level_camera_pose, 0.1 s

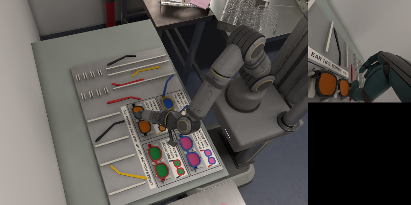R 47 1004 550, -20 86 47, -94 -31 16, 11, tips 14 22 90, 14 56 91, 6 36 62. Base. Camera 1088, 7 85 52, 100 -9 0
R512751387480586547406469516011t500500500i500500500m500500500 B500500500

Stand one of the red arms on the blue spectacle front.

R506754394488592536412473540012t500499500
